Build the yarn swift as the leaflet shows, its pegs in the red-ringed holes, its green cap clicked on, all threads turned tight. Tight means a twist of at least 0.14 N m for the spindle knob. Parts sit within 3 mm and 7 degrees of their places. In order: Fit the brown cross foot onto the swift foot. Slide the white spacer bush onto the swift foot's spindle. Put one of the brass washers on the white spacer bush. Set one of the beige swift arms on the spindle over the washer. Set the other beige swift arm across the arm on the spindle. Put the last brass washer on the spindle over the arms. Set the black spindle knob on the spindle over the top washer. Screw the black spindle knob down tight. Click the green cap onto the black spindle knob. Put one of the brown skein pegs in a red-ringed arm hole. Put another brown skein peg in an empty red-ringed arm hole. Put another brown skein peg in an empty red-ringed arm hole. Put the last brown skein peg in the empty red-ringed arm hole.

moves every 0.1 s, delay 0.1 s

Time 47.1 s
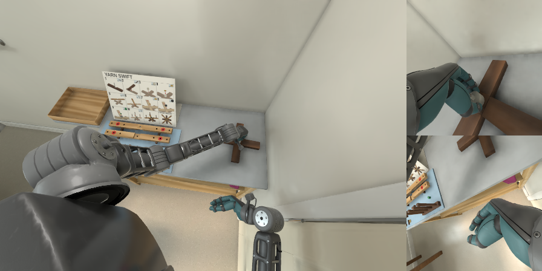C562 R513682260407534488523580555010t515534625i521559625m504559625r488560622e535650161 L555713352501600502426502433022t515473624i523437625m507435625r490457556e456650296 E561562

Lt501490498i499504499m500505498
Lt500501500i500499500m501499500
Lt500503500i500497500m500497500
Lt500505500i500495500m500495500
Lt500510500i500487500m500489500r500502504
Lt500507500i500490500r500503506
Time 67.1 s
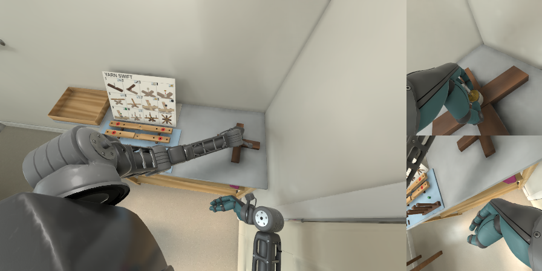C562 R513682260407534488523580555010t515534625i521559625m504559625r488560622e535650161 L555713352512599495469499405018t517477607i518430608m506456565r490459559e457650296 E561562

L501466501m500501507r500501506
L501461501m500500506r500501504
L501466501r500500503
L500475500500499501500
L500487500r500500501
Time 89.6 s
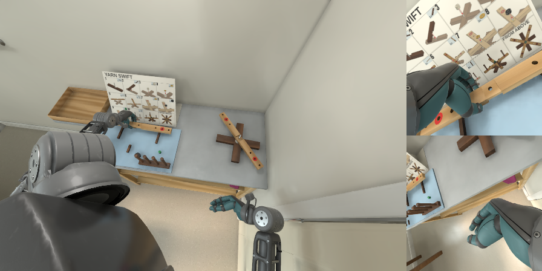C562 R513682260407534488523580555010t515534625i521559625m504559625r488560622e535650161 L395708376500600500487500401028t515475624i525432625m507432625r490458557e385627268 E561562

L527496496500497499500r499499499
L541495494500495499500
L550494492500494499500
L555493490500493500500e526522487
L556492490500493500500e515512494
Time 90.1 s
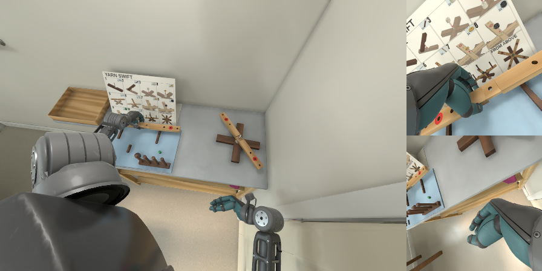C562 R513682260407534488522580555010t515534625i521559625m504559625r488560622e535650161 L410706373500600500494500400028t515475624i525432625m507432625r489457556e393635263 E561562

L554492491500493499500e506505502
L554493491500494499500e502502508
L555493490500494499500e501502513
L555493490500493499500e501503519
L554493490499493499500e509508519
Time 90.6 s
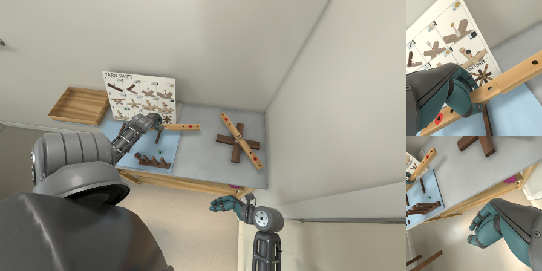C562 R513682260407534488523580555010t515534625i521559625m504559625r488560622e535650161 L443702367501600501508501400028t515475624i525432625m507432625r489457556e398639266 E561562

L554493490499493499500e521514515
L555492490500493499500e523514517
L555493490500493499500e527515517
L554493491500494499500e535518513
L555493490500494499500e537517514
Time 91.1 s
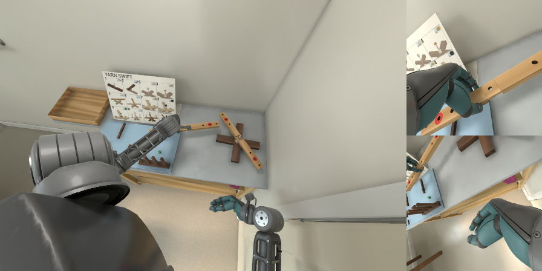C562 R513682260407534488523580555010t515534625i521559625m504559625r488560622e535650161 L469699362502600500519500402028t515475624i525432625m507432625r489457556e408645273 E561562

L555493489500493499500e535513520
L554492491500493499500e539511519
L554492491500493499500t506460482i496521493e544510515
L555493490500493499500e542506520
L554493490500493500500e544503519
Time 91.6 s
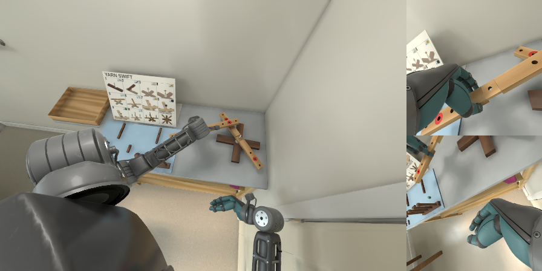C562 R513682260407534488523580555010t515534625i521559625m504559625r488560622e535650161 L501694356503600501533500406028t516475624i524432625m507432625r489457556e433653284 E561562

L553493492500494500500e546500519
L555493490500494499500e546497520
L554493490500493499500e545493523
L553493491500493499500e548491516
L550494492500494499500e549490506
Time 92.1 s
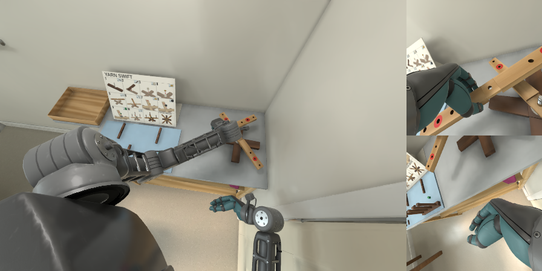C562 R513682260407534488523580555010t515534625i521559625m504559625r488560622e535650161 L527692352503600501544500410028t517475624i523432625m507433625r489457556e452651292 E561562

L538499493500496499500
L524505495500497499500
L510505498
hold
hold
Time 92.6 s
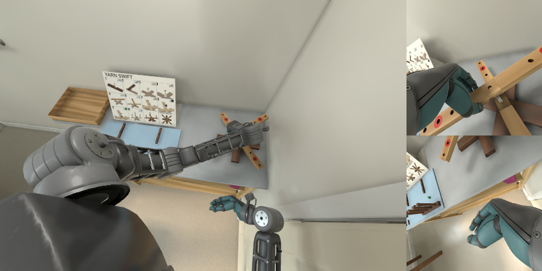C562 R513682260407534488523580555010t515534625i521559625m504559625r488560622e535650161 L544692348503600501550499414028t517475624i523432625m507433625r489457556e470648293 E561562

hold
L501505498500502499500t503460482m498519491
L502509497500505498500
L502511496501506498500e492502501
L502509496501505498500e492501505
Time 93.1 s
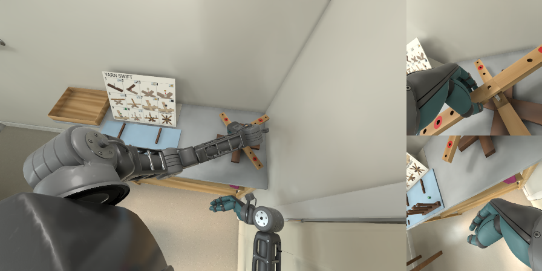C562 R513682260407534488523580555010t515534625i521559625m504559625r488560622e535650161 L545694348505600501546498411028t517475624i523432625m505433625r489457556e468648293 E561562

L501507498e494500507
L500506500e497499507
L500506500t502460482m501519492e498499507
L500506500e499499506
Le499499504
